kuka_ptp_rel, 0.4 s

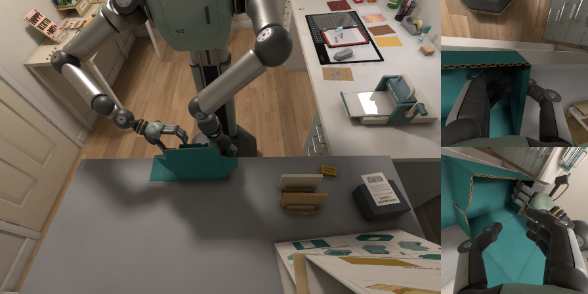R joints 51 60 -75 113 -31 11 19, 483 -70 955, 17 84 -52, -47 53 71, 42, tips 0 -31 145, 23 28 147, 0 29 146, -23 29 147. L joints 94 10 -126 96 -67 0 85, 472 108 844, -1 21 -98, -1 98 21, 4, tips 0 12 143, 23 -10 144, 0 -10 144, -23 -9 144. Torso joints 788. Base. Camera 981 195 1666, -56 -12 -82, -5 99 -11

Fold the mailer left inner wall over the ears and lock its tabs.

R: PTP_REL {A1 -7.81, A2 8.48, A3 1.29, A4 6.05, A5 9.15, A6 0.43, A7 8.36}
R: GRIP(30.8)
R: SET_thumb({thumb_x 0.0, thumb_y 1.9, thumb_z -0.7})
R: SET_index({index_x 0.0, index_y -0.9, index_z -0.5})
R: SET_middle({middle_x 0.0, middle_y -0.8, middle_z 0.0})
R: SET_ring({ring_x 0.0, ring_y -0.8, ring_z 0.0})
L: PTP_REL {A1 0.39, A2 0.31, A3 -0.36, A4 1.41, A5 0.40, A6 -0.94, A7 -1.94}
L: GRIP(0.0)
